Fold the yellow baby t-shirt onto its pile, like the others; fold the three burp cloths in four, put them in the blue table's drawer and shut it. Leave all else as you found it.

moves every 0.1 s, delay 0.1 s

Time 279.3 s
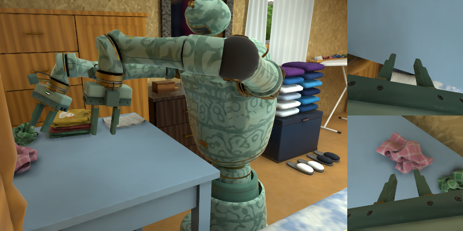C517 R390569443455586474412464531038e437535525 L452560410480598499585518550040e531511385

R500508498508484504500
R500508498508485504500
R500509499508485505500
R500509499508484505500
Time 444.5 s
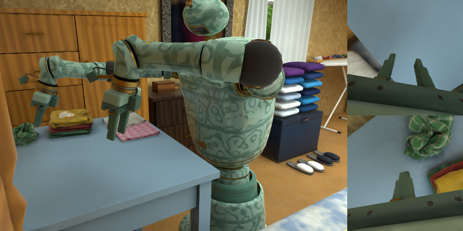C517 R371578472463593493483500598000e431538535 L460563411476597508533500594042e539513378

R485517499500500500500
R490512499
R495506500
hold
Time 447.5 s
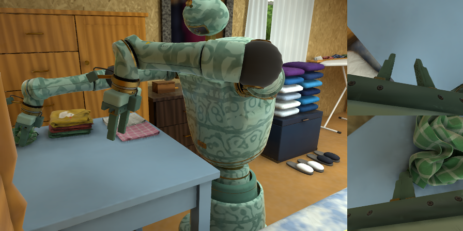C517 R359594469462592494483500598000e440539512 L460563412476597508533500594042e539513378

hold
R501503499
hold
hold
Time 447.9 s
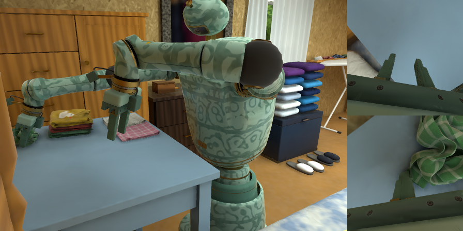C517 R360594468462592494483500598000e441539511 L460563412476597508533500594042e539513378

hold
R501503500499500499500
R501504500
R501504499
hold
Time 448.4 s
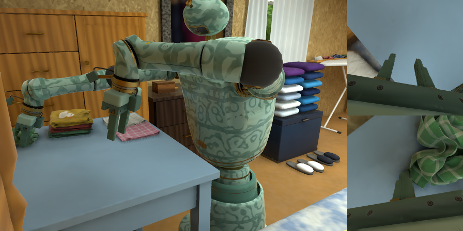C517 R360594468463593493483500598000e440539511 L460563412476597508533500594042e539513378

hold
hold
R503504496500499500500e496506507
R508504494e489512521
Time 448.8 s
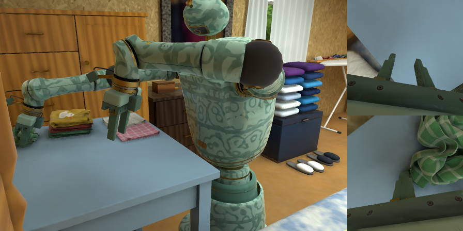C517 R360594468463592493483500598000e441539511 L460563412476597508533500594042e539513378

R512503492500499501500e488515526
R515503491499499501500e492514521
R516502488499499501500
R516502487499498501500
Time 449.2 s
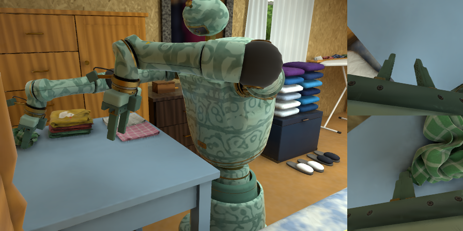C517 R364594464461592492481500598000e436544520 L460562412476597508533500594042e539513378

R515502487499498502500
R515502487499498502500
R514502487499497502500
R512502488500497502500
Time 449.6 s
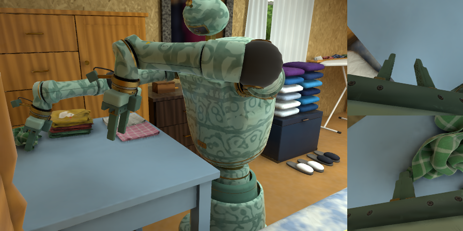C517 R370594458458590490478500598000e436546522 L460563412476597508533500594042e539513378

R509502491
R508502494500499501500
R505502497
R502502499
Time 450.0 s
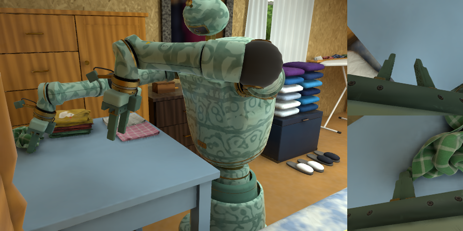C517 R374594455456589489476499597000e436547522 L460563411476597508533500594042e539513378

hold
hold
hold
L505503498501499503500
L511507496502499505495
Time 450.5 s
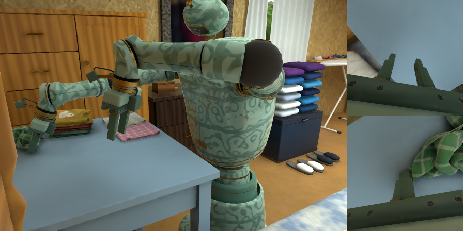C517 R374594455456589489476499597000e436547522 L460563412475597508533500594042e541514377

L518512492503498509500
L522515491504498511497
L526516490504497512500
L525516490504497512500
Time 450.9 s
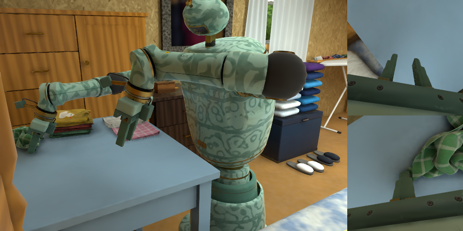C517 R374594455456589489476499597000e436547522 L468568408462592511530501595034e557522371

L523515490504498511500
L521514491504498510496
L516510494503498508500
L512507496502499506500
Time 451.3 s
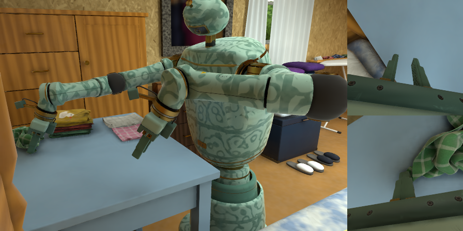C517 R374594455456589489476499597000e436547522 L477574404448584514526500596030e574529370

L506504498
hold
L500500500
hold
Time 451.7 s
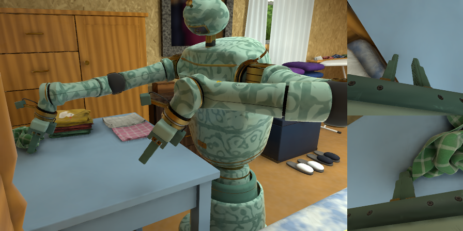C517 R374594455456589489476500597000e436547522 L480575404445582515526500597030e578531371

hold
R500503500
R500504499
R503504496499499499500
R506504491
R511504485500498500500
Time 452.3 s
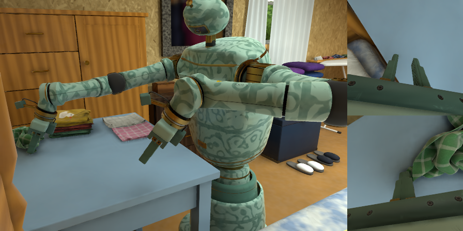C517 R374594454456589488475500597000e437547521 L480575404445582515526500597030e578530371

R515505480500497500500
R517505479500496499500
R518506480499496499500
R518506480499496499500
